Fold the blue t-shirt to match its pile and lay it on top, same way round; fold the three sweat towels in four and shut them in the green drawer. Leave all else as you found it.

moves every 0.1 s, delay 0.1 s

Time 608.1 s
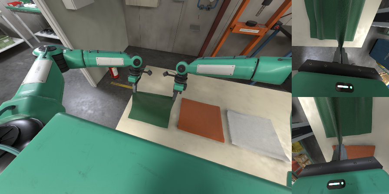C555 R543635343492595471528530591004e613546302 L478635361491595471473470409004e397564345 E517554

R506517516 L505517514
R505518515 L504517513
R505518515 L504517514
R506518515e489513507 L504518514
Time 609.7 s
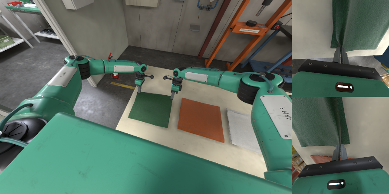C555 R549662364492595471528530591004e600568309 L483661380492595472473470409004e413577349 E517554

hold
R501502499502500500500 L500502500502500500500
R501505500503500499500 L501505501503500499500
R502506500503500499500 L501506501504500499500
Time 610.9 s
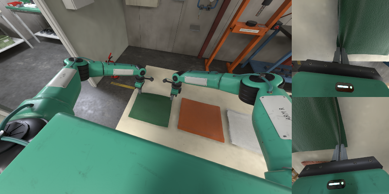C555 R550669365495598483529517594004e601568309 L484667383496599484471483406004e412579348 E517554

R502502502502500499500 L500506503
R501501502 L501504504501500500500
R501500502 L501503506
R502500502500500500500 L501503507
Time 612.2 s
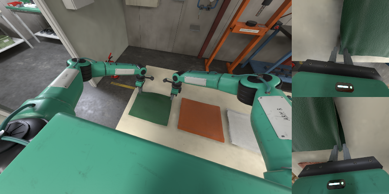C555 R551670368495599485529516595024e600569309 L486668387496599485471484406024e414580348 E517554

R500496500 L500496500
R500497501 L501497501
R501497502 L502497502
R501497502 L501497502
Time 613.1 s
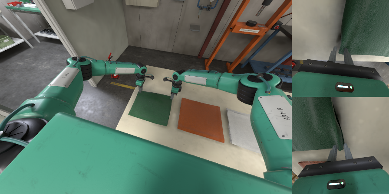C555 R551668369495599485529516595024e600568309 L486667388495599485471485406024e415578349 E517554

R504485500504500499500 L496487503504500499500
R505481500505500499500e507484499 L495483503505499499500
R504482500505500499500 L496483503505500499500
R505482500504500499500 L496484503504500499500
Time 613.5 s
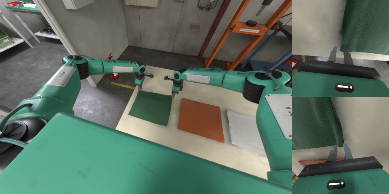C555 R553663369497599490529511595024e603563308 L484663389497599490471490405024e411575348 E517554

R505484500503500499500 L496486503503500499500
R503489500502500499500 L497491502502500499500
hold
hold
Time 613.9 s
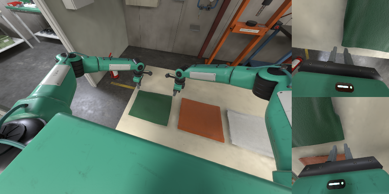C555 R554657370498600495529505596024e606558307 L482657391498600495471495404024e407573348 E517554

L501499499
hold
B495500500
B487500500
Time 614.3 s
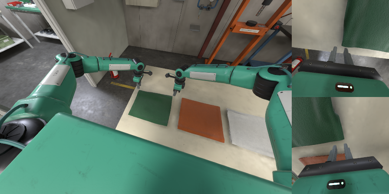C555 R554657370499600495529505596024e606558307 L483657391499600495471495404024e407573348 E517554

B479501500
B470501500
B462501500
B455501500
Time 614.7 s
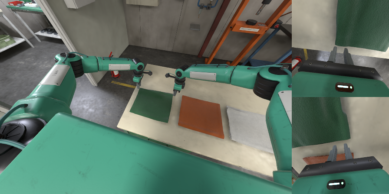C555 R554657369499600495529506596024e605557304 L482657390499600495471495404024e406572344 E517554

B449502500
B443502500
B439502500
B435502501
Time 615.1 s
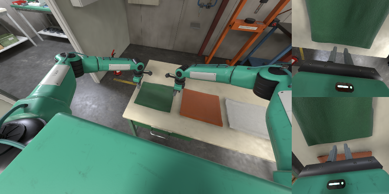C555 R554657369499600495529506596024e605557306 L482657390498600495471495404024e407572347 E517554

B433502501
B432501500
B432502500
B434502500
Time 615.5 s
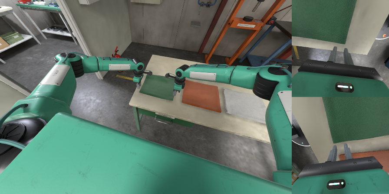C555 R554657370499600495529505596024e606558307 L483657391499600495471495404024e407573348 E517554

B436502500
B439502500
B444502500
B449501500
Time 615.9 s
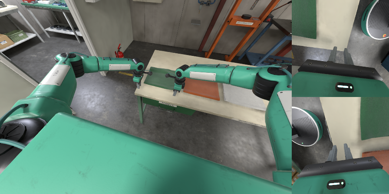C555 R554657370499600495529505596024e606558307 L483657391499600495471495404024e408573348 E517554

B456501500
B464501500
B472501500
B480500500
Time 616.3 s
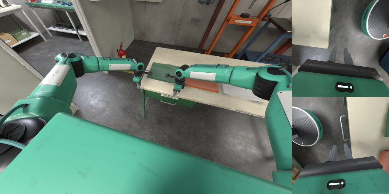C555 R555657371499600495529505596024e606558308 L483657392499600495471495404024e408573349 E517554

B488500500
hold
hold
hold
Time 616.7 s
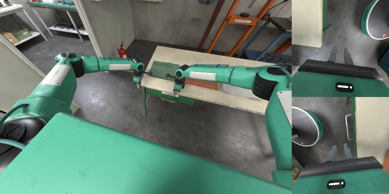C555 R555657370499600495529505596024e606558308 L483657392499600495471495404024e408573349 E517554

hold
hold
hold
hold
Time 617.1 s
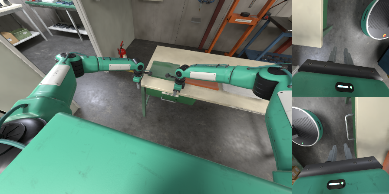C555 R554657370499600495529505596024e606558307 L483657391499600495471495404024e407573348 E517554

hold
E494499
E475496
E450491
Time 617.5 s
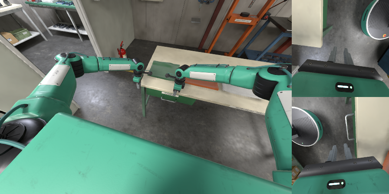C555 R554657370499600495528505596024e605558307 L482657391499600495472495404024e407573347 E517554

E434489
E439490
hold
hold
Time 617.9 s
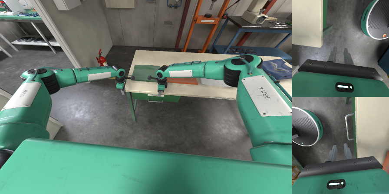C553 R521658379500600495505505600024e585558330 L446658382500600495495495400024e383573322 E504552

hold
hold
hold
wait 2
R499507498507500500508
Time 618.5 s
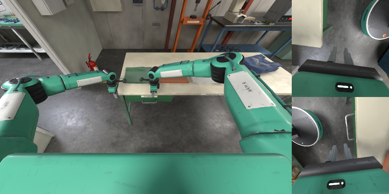C552 R511658380500600495499505600024e579559335 L436658378500600495501495400024e377573315 E500552

R498516497513500500500
R498519496514500500500
R498518496514500500500e499508500
R497518496515500500500e501512499
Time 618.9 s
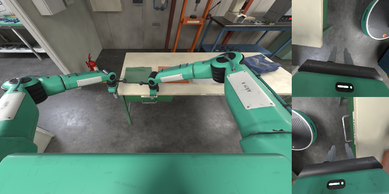C552 R510664379500600509499491600032e579558335 L436658378500600495501495400024e377573315 E500552

R497518496515500500500e500515499
R497518496515500500500e501520498
R497518496515500500500e502525497
R498517496515500500500e500525497
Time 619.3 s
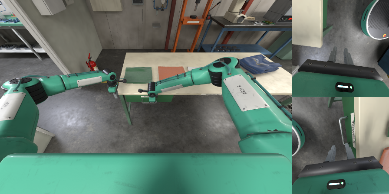C552 R509672378500595532499468595032e580565334 L436658378500600495501495400024e378574315 E500552

R498517497515500500500e497523497
R497519502514500501500e493524497
R497522507514500500500e490528496
R497524511513500500500e495539491
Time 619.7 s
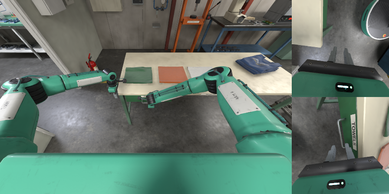C552 R507681377500586551500449586032e579575333 L436658379500600495501495400024e377574315 E500552

R497525513513499500500e494541489
R499525515513500500500e490536489
R498523514512500500500e486532490
R499513508507500500500e490518494
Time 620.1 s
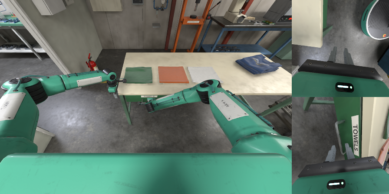C552 R506692383499574567500433574032e575591329 L436658378500600495501495400024e377574315 E500552

R500503502
hold
hold
hold
R501503504
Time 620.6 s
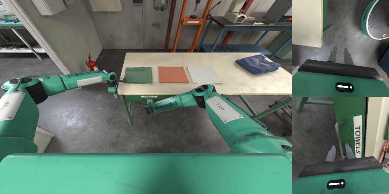C552 R505696385499570571500429570032e573595327 L436658379500600495501495400024e378574315 E500552

R501508509
R501509511
R500509510
R500509509
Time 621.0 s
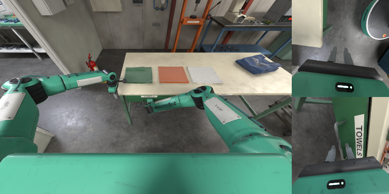C552 R506699389500570571500429570032e571597327 L436658379500600495501495400024e378574315 E500552

R501508509
R501504506
hold
hold
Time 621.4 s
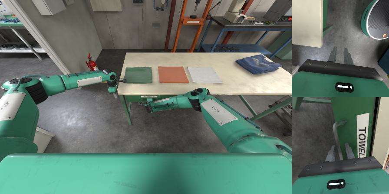C552 R506703393500570571500429570032e568600326 L437658378500600495501495400024e378574315 E500552

hold
R501499499501500500468
hold
R501499499500500500500
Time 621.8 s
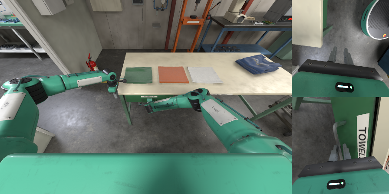C552 R505703393499570572499428570011e568600326 L436658378500600495501495400024e378574315 E500552

hold
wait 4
R501497492
R501497484e504498501
R500497477
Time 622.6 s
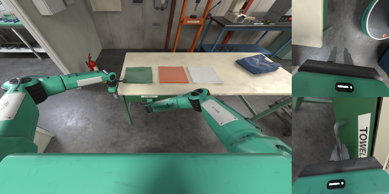C552 R506703391499570572499428570012e569600325 L437658378500600495501495400024e378573314 E500552

R500497476
R500497476
R500497476
R500498476
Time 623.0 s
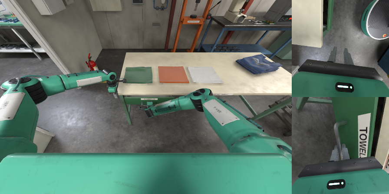C552 R506703383499569572499428569012e572600325 L437658378500600495501495400024e377573314 E500552

R500498476e503500499
R500498475
R500498476
R500498476
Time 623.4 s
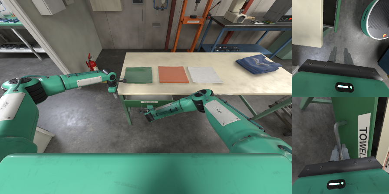C552 R506703374499569572499428569012e574601324 L436658378500600495501495400024e377573314 E500552

R500498476e508509494
R500498476e511512491
R501498475
R501498475
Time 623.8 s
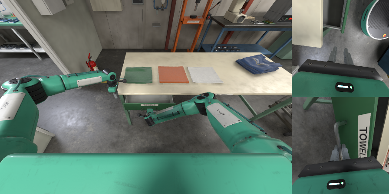C552 R506703366499569572499428569012e577604322 L436658378500600495501495400024e377573314 E500552

R500498476
R500498476
R500498475
R500498475
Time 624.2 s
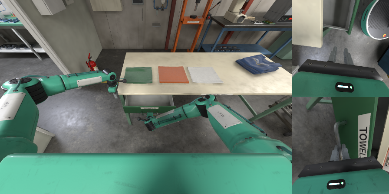C552 R506703357499569572499428569012e579607320 L436658378500600495501495400024e377573314 E500552

R500498475e501503498
R500498475e501503498
R500499476e501504497
R500499476e501505497
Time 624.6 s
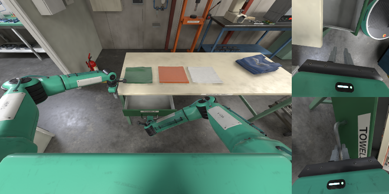C552 R506703348499569572499428569012e580609318 L436658378500600495501495400024e377573315 E500552

R500499475e501505497
R500499474
R500499476
R500499483
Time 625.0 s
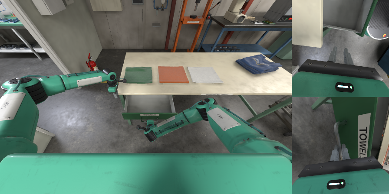C552 R506703341499569572499428569012e581611317 L436658378500600495501495400024e377573315 E500552

hold
hold
hold
R500499491
R500499487
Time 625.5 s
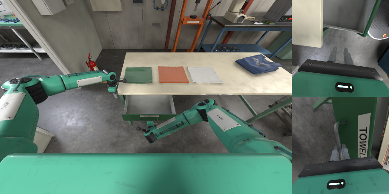C552 R506703339499569572499428569012e581612317 L436658378500600495501495400024e377573315 E500552

R500499485
R500499485
R500499485
R500499485
